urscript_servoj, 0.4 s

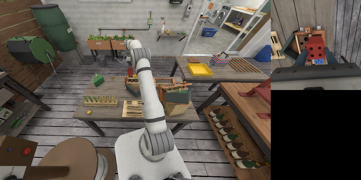R joints 4 54 53 0 73 -76, 768 -52 238, -1 1 -100, 95 -32 -1, 51. Torso joints 562. Base. Head -17 50. Camera -2 127 789, 62 -19 -76, -29 -96 0
servoj([0.0751, 0.9437, 0.9308, 0.0062, 1.2725, -1.3264])
rq_move(136)
set_torso([0.562])
set_base([0.000, 0.000, 0.0000])
set_head([-0.2993, 0.8678])

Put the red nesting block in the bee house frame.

servoj([0.0801, 0.9786, 0.9453, 0.0046, 1.2153, -1.3228])
rq_move(159)
